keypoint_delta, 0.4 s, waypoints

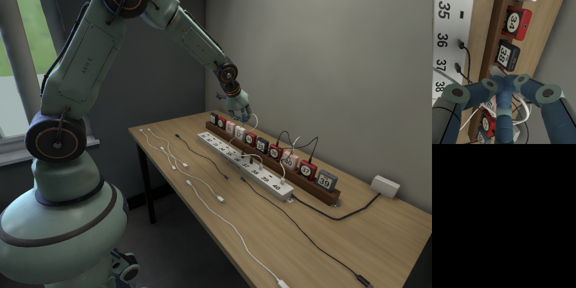R 132 323 833, 39 84 38, 82 -50 27, 0, tips 0 -8 147, 7 3 147, -5 3 147. Base. Camera 556, 2 48 88, 100 -3 0

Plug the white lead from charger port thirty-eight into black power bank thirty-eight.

R566549534528485509522479513t500507496i491496495m508495495
